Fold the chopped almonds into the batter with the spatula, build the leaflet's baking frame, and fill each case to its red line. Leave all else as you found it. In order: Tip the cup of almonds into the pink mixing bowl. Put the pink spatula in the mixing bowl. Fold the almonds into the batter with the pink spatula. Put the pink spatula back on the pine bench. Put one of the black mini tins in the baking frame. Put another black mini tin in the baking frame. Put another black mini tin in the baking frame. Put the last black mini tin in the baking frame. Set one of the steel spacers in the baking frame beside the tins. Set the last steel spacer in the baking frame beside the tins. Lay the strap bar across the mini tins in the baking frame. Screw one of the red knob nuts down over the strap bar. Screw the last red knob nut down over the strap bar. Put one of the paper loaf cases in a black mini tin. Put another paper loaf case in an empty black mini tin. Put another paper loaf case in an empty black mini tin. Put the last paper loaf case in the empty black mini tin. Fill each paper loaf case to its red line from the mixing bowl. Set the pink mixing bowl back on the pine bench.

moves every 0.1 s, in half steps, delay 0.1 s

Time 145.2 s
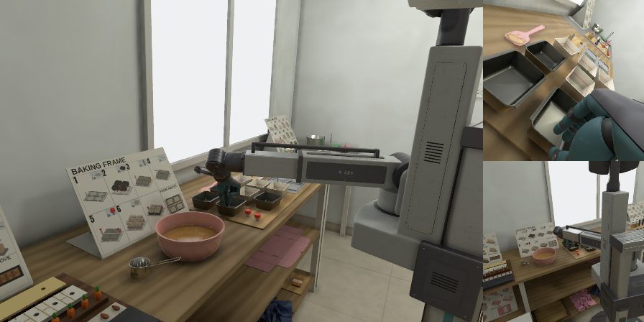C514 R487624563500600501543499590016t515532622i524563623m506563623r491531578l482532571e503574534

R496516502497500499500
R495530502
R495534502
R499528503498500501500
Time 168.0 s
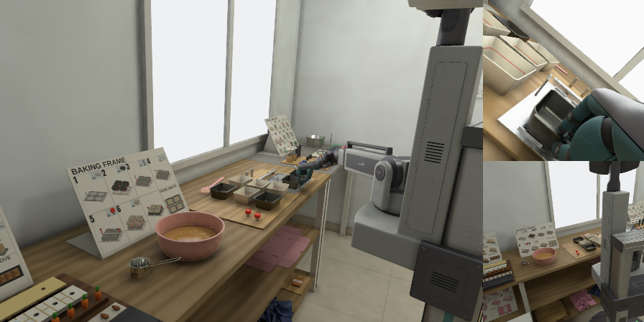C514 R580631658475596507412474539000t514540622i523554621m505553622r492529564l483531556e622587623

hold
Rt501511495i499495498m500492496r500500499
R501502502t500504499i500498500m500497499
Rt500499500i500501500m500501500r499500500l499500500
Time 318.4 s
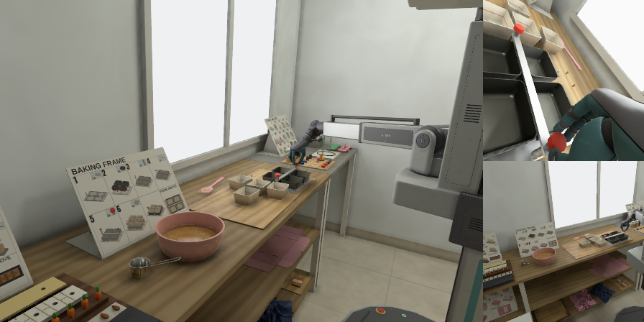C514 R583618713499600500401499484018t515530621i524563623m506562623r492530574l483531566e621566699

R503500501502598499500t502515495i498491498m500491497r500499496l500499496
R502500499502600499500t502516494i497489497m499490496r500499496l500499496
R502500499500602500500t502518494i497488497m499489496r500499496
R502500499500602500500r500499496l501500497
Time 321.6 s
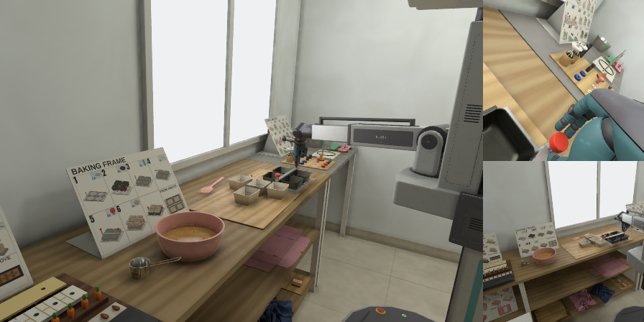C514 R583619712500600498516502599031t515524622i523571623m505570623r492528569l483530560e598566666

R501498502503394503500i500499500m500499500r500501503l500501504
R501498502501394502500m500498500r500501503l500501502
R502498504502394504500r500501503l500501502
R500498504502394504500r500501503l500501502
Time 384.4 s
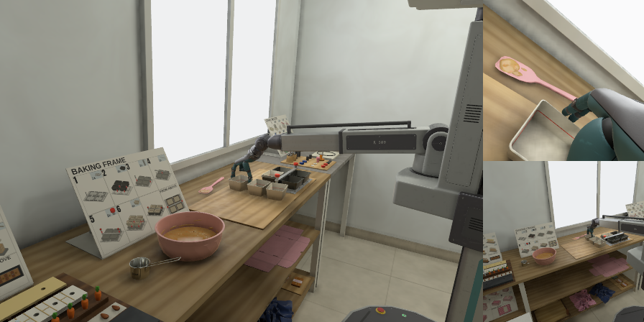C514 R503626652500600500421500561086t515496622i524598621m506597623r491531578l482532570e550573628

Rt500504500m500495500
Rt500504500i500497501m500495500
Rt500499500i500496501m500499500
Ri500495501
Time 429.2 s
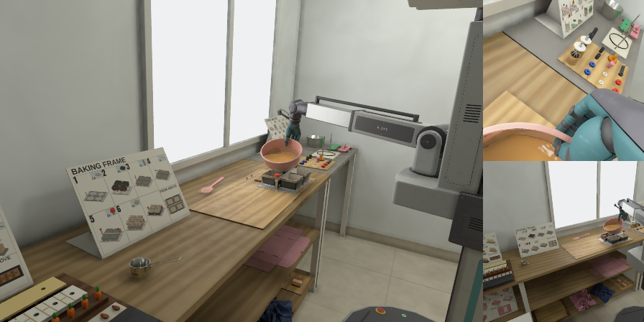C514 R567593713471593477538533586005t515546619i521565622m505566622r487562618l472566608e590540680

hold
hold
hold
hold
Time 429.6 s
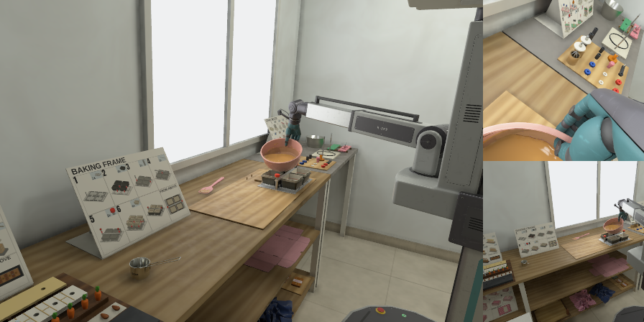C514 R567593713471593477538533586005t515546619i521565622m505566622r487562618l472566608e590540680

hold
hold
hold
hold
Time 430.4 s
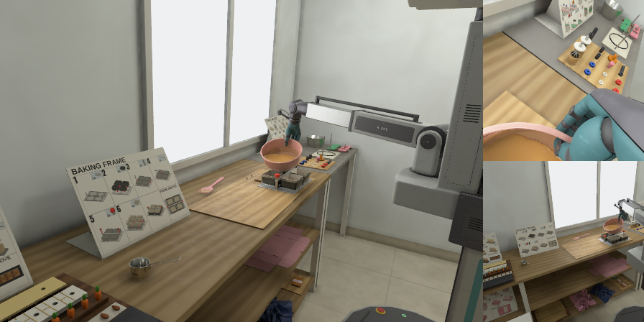C514 R567593713471593477538533586005t515546619i521565622m505566622r487562618l472566608e590540680

hold
hold
hold
hold
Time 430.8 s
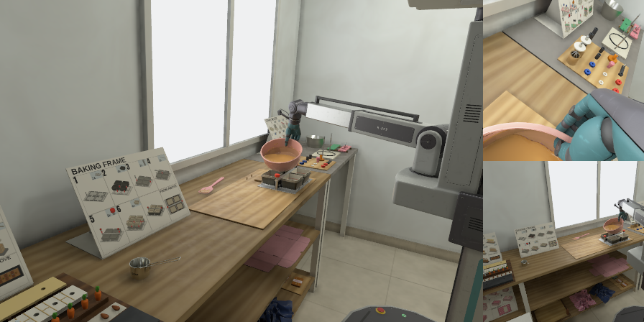C514 R567593713471593477538533586005t515546619i521565622m505566622r487562618l472566608e590540680

hold
hold
hold
hold
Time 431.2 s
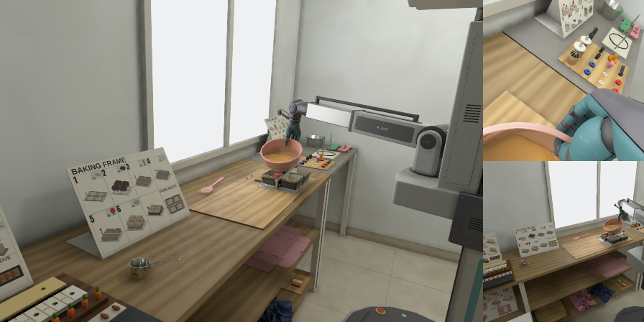C514 R567593713471593477538533586005t515546619i521565622m505566622r487562618l472566608e590540680

hold
hold
hold
hold
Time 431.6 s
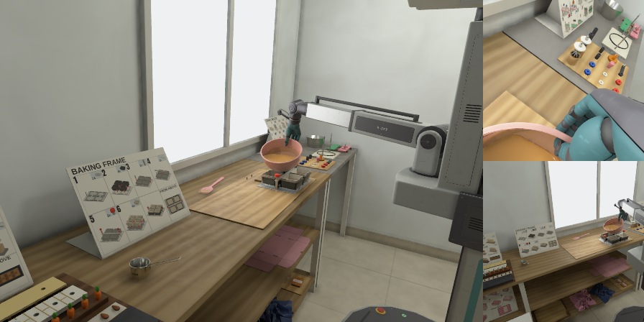C514 R567593713471593477538533586005t515546619i521565622m505566622r487562618l472566608e590540680

hold
hold
hold
hold
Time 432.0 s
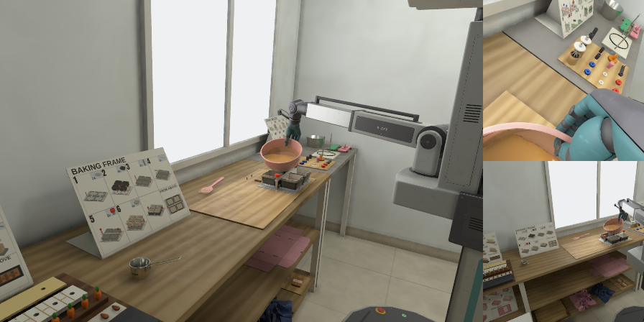C514 R567593713471593477538533586005t515546619i521565622m505566622r487562618l472566608e590540680

hold
hold
Rt504518491i499482494m499488495r501495499
hold
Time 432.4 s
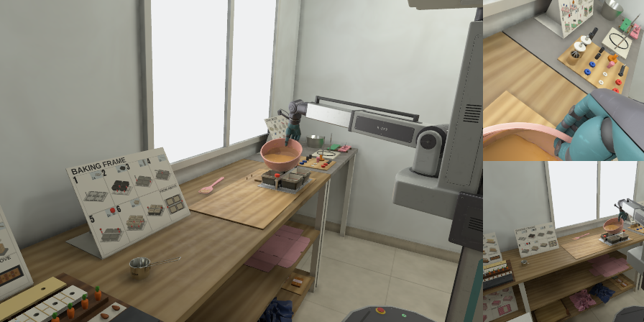C514 R567593713471593477538533586005t515546619i521565622m505566622r487562618l472566608e590540680

hold
hold
hold
hold
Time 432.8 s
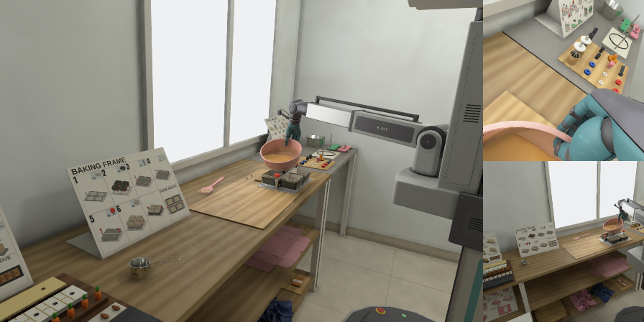C514 R567593713471593477538533586004t516546619i520565622m503566622r488561618l472566608e590540680

hold
hold
R502492499
R500488496498502501500
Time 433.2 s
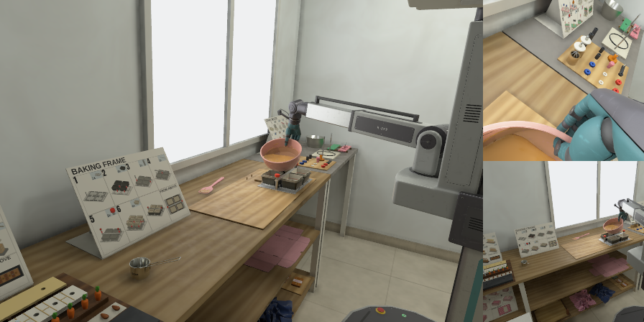C514 R567593713471593477538533586004t516546620i520565622m503566622r488561618l472566608e590540680

R499482492504504500500
R499476487506504499500
R499472487508504499500t502518490m501489496r501495498
R498472486510506498500
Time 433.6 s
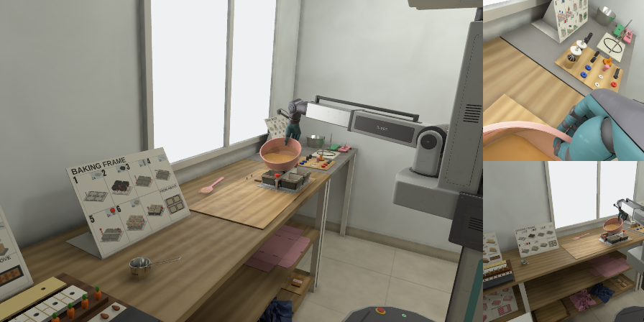C514 R567590712473595485541526587004t516546619i520564622m503565622r488561618l472566608e588538674

R498472486510506498500
R499474487508504499500
R499478489506504499500
R501484493503504501500
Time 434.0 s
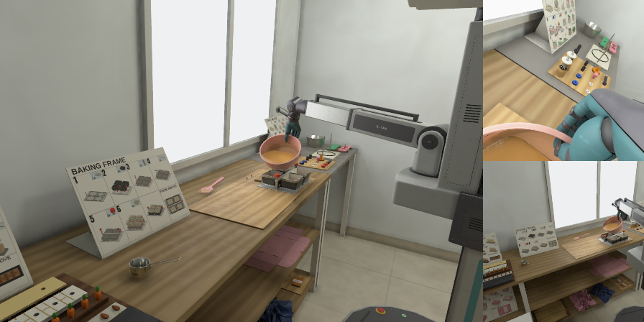C514 R566586709476597496545515588004t516546619i520563622m504565622r488561618l472566608e586536666

R501488497501502502500
hold
hold
R502494499
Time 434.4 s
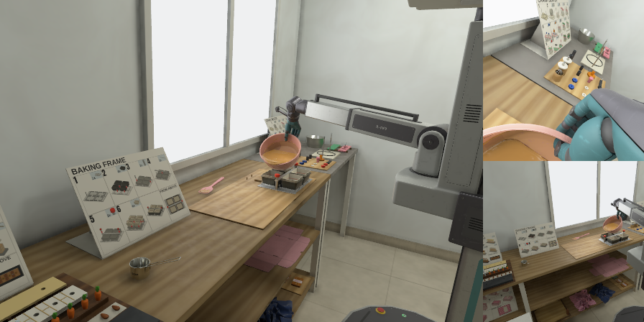C514 R566585709476597500546511588004t516545619i520563622m504565622r488561618l472566608e585536665

hold
hold
hold
R502494499
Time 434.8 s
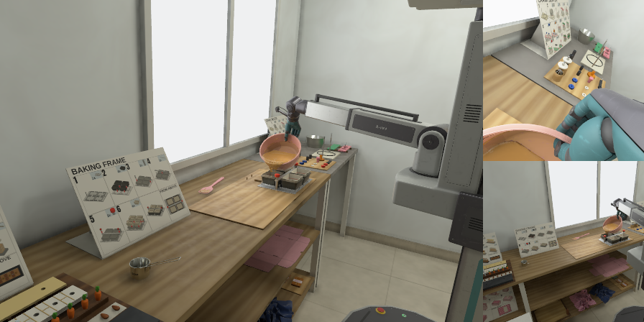C514 R566585709476597500546511588004t516545619i520563622m504565622r488561618l472566608e585536665

R503494497
hold
hold
hold
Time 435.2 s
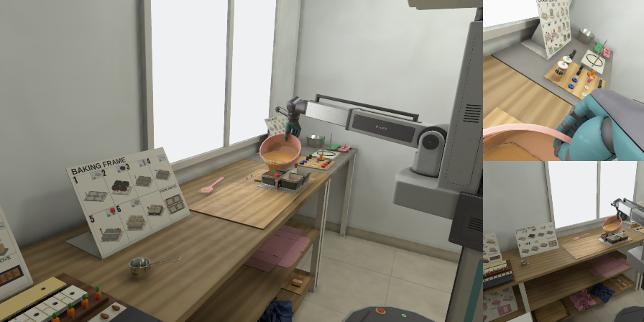C514 R566585708476597500546511588004t516545619i520563622m504565622r488561618l472566608e586536664

hold
hold
hold
hold
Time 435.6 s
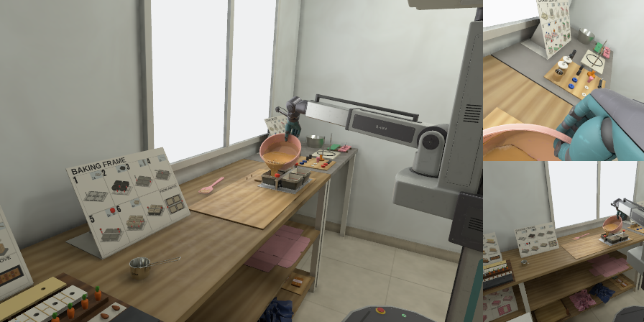C514 R566585708476597500546511588004t516545619i520563622m504565622r488561618l472566608e586536664

hold
hold
hold
hold
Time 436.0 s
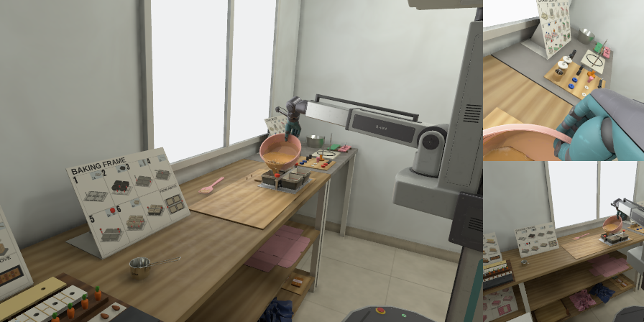C514 R566585708476597500546511588004t516545619i520563622m504565622r488561618l472566608e586536664

hold
hold
hold
hold
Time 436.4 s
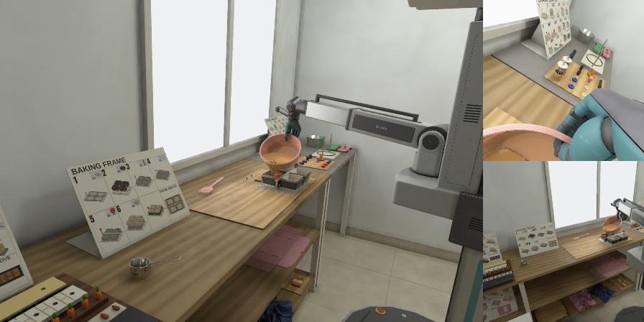C514 R566585708476597500546511588004t516545619i520563622m504565622r488561618l472566608e586536664

hold
hold
hold
hold
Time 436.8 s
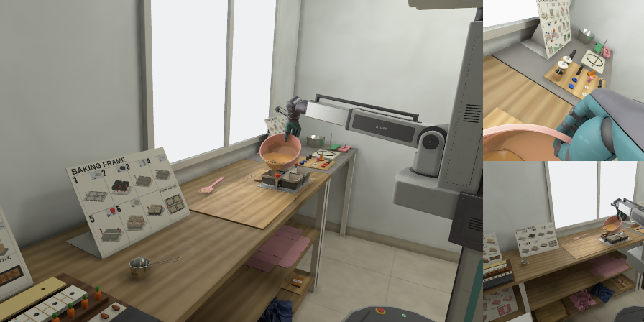C514 R566585708476597500546511588004t516545619i520563622m504565622r488561618l472566608e586536664

hold
hold
hold
hold
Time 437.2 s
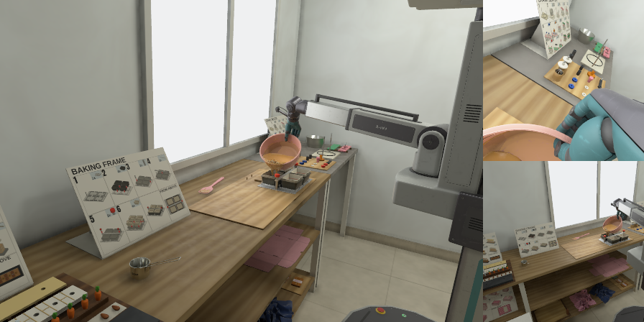C514 R566585708476597500546511588004t516545619i520563622m504565622r488561618l472566608e586536664

Rt501519491i501484495r500495498
hold
hold
hold
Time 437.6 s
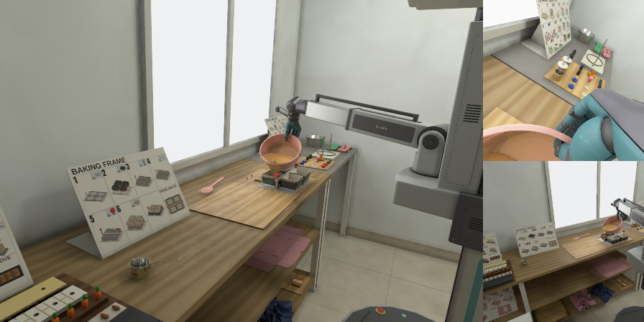C514 R566585708476597500546511588004t515545619i522563622m504565622r488561618l472566608e586536664

hold
Rt504520490i498487495
hold
hold
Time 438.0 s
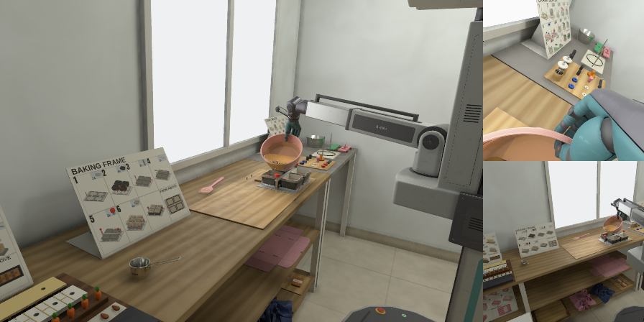C514 R566585708476597500546511588003t514545620i521562621m504565621r488562618l472566608e586536664

hold
hold
hold
hold
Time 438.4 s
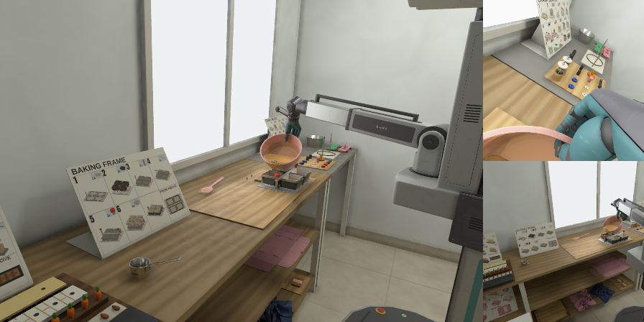C514 R566585708476597500546511588003t514545620i520562621m504565621r488561617l472566608e586536664

hold
hold
hold
hold
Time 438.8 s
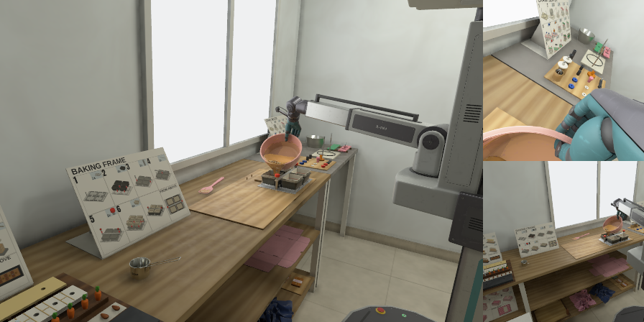C514 R566585708476597500546511588003t514545620i520562621m504565621r488561617l472566608e586536664

hold
hold
hold
hold
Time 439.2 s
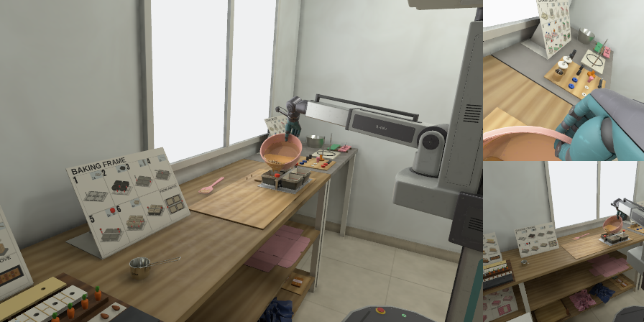C514 R566585708476597500546511588003t514545620i520562621m504565621r488561617l472566608e586536664

hold
hold
hold
hold
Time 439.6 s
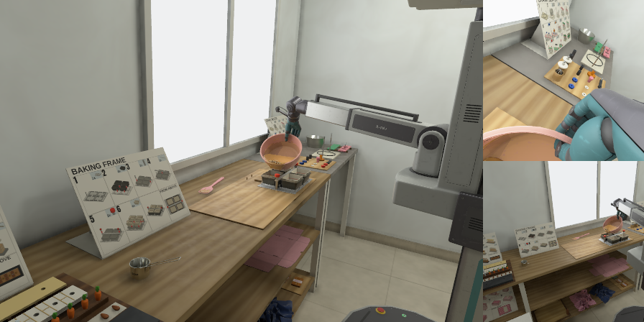C514 R566585708476597500546511588003t514545620i520562621m504565621r488561617l472566608e586536664

hold
hold
hold
Rt505520490i500486495r500495498
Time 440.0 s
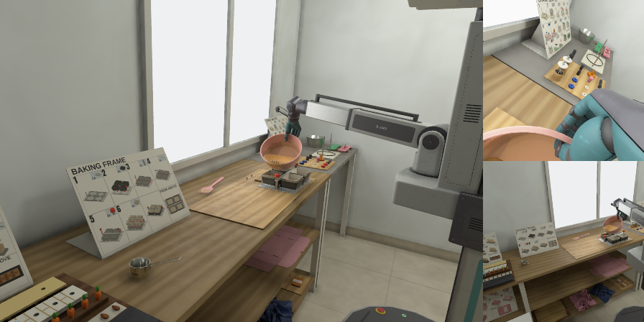C514 R566585708476597500546511588003t514545620i520562621m504565621r488561617l472566608e586536664

hold
hold
hold
hold
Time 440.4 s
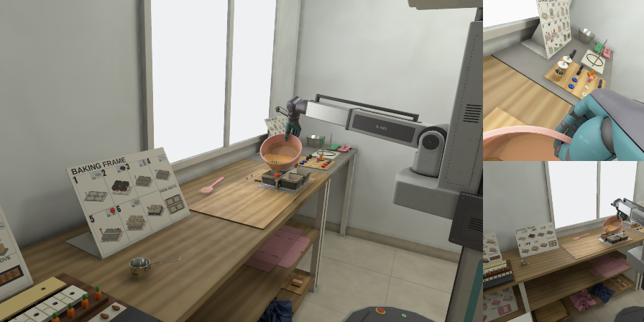C514 R566585708476597500546511588003t515545620i521562621m504565621r487561617l472566608e586536664

hold
hold
hold
hold
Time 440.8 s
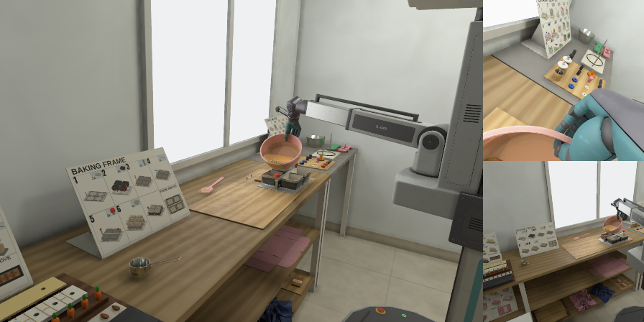C514 R566585708476597500546511588003t515545620i521562621m504565621r487561617l472566608e586536664

hold
hold
hold
hold
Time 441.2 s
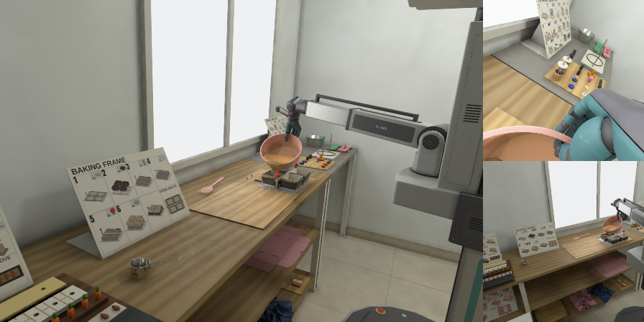C514 R566585708476597500546511588003t515545620i521562621m504565621r487561617l472566608e586536664

hold
hold
hold
hold
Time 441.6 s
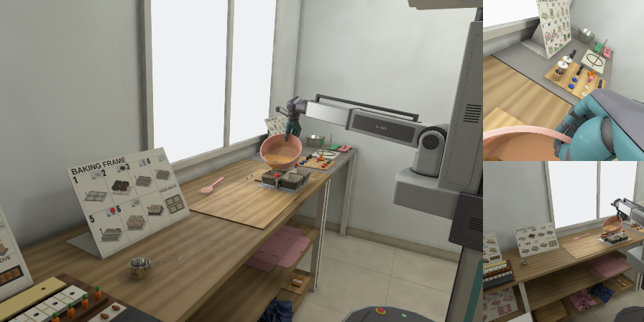C514 R566585708476597500546511588003t515545620i521562621m504565621r487561617l472566608e586536664

hold
hold
hold
hold
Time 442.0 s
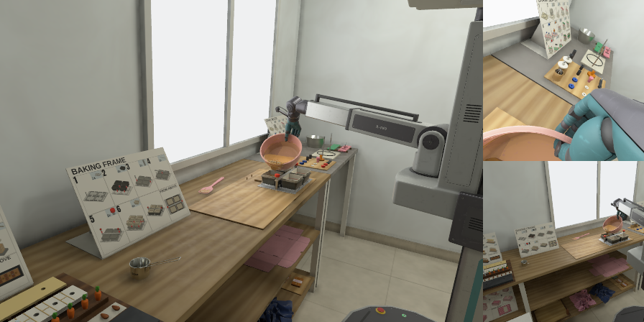C514 R566585708476597500546511588003t515545620i521562621m504565621r487561617l472566608e586536664

hold
hold
hold
hold
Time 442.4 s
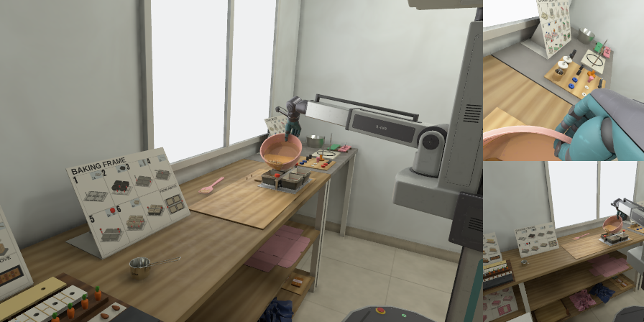C514 R566585708476597500546511588003t515545620i521562621m504565621r487561617l472566608e586536664

hold
hold
hold
hold
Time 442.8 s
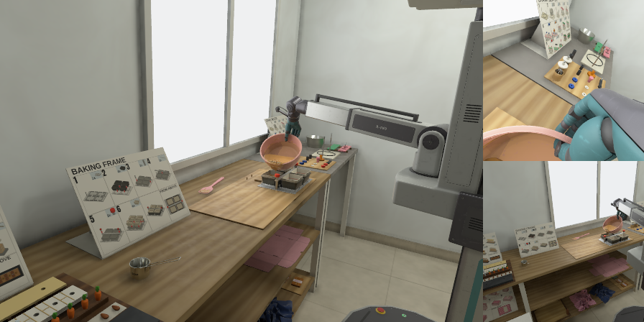C514 R566585708476597500546511588003t515545620i521562621m504565621r487561617l472566608e586536664

hold
hold
hold
hold
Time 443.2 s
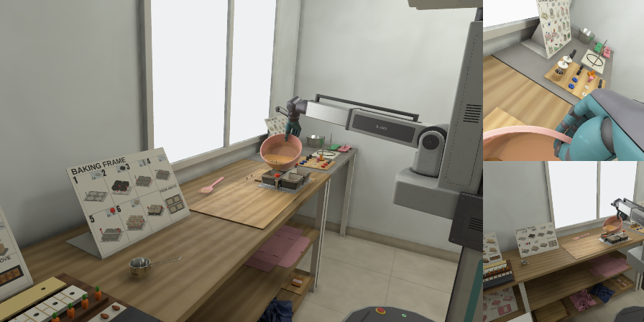C514 R566585708476597500546511588003t515545620i521562621m504565621r487561617l472566608e586536664

hold
hold
hold
hold
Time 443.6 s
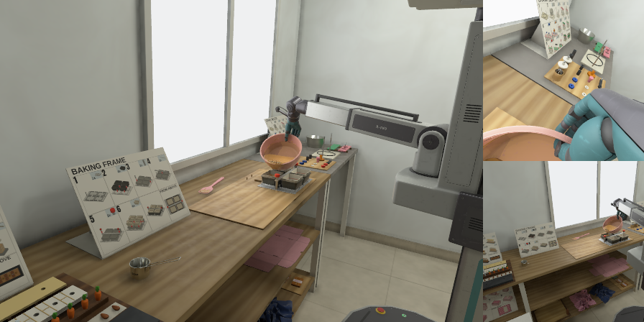C514 R566585708476597500546511588003t515545620i521562621m504565621r487561617l472566608e586536664

hold
hold
hold
hold
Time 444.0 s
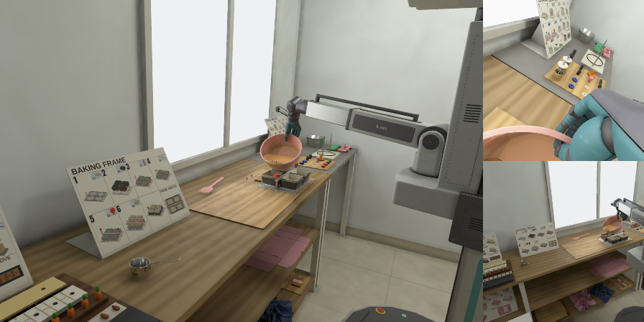C514 R566585708476597500546511588003t515545620i521562621m504565621r487561617l472566608e586536664

hold
hold
hold
hold
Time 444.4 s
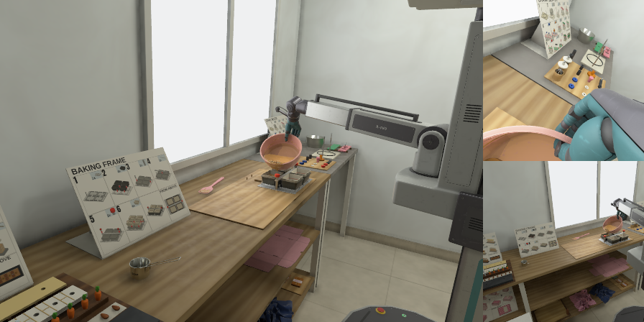C514 R566585708476597500546511588003t515545620i521562621m504565621r487561617l472566608e586536664

hold
hold
hold
hold
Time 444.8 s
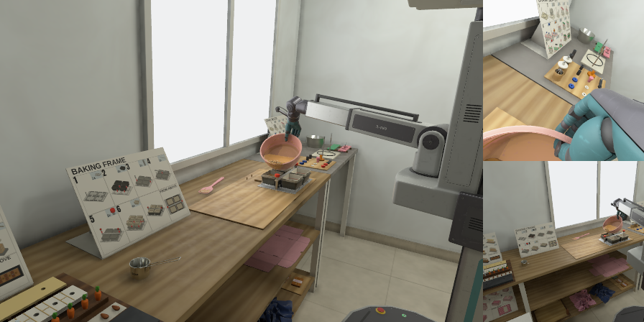C514 R566585708476597500546511588003t515545620i521562621m504564621r487561617l472566608e586536664

hold
hold
hold
hold
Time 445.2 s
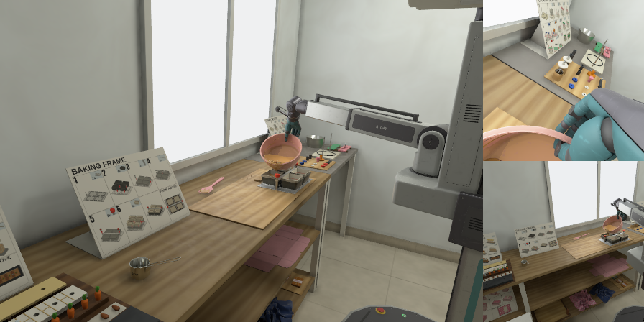C514 R566585708476597500546511588003t515545620i521562621m504564621r487561617l472566608e586536664

R503496501493500503500
R505502506489502505500
R508512512484504507500
R510520517479506512500
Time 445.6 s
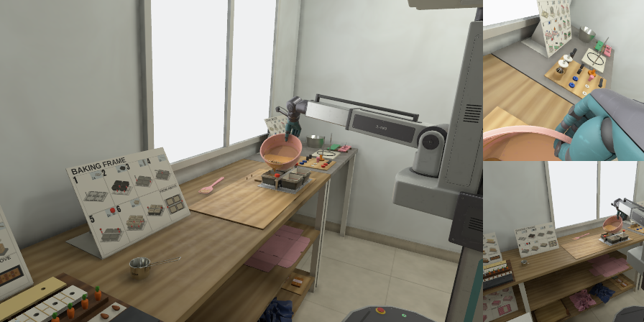C514 R566586709475597497547515587003t515545620i521561621m504565621r487561617l472566608e587537667

R511522519477506513500
R508514512483504510500t506520489
R505504506490502507500
R503498503
